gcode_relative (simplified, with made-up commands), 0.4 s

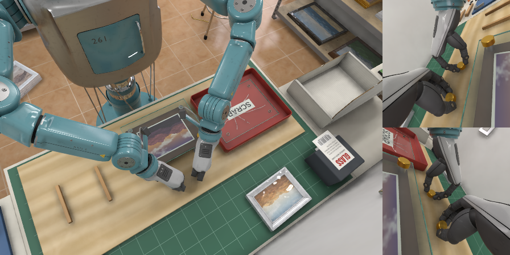R 607 -46 24, 0 0 -100, 80 61 0, 16, tips 15 29 124, 25 61 126, 6 60 125. L 607 53 24, 0 0 -100, -80 61 0, 18, tips 15 -29 124, 24 -62 125, 7 -61 125. Base. Camera 770 -123 768, -36 28 -89, 51 86 6

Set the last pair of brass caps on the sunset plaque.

T1 G91 G1 X-2.6 Y-0.4 Z35.2 A0.0 B0.0 C9.5 S1.2
T2 G91 G1 X-1.8 Y0.9 Z35.9 A0.0 B0.0 C5.0 S2.2
T2 M100 (thumb) 0.3 -1.4 -0.8
T2 M100 (index) -0.3 1.7 -0.4
T2 M100 (middle) 0.0 1.2 -0.2
